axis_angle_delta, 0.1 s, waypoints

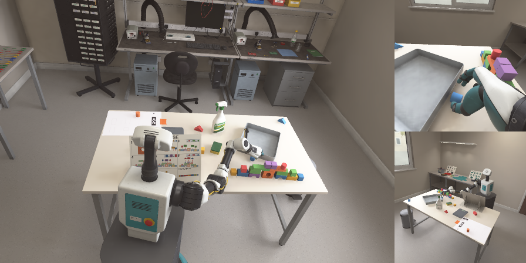R 694 -514 75, 55 -5 -83, -5 -100 2, 51, tips 15 14 124, 24 80 125, 6 80 125, -10 40 66, -22 39 59. Base. Camera -631 -246 1256, 77 8 -63, 18 -98 10

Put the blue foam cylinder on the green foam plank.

position: 0.6 -0.3 -0.5; rotation: 0.28 -0.39 -0.88 2.9; gripper: 5.1; thumb: 0.0 0.0 0.0; index: 0.0 0.1 0.0; ring: 0.0 0.1 -0.1; little: 0.0 0.0 -0.1
base: 0.0 0.0 0.0
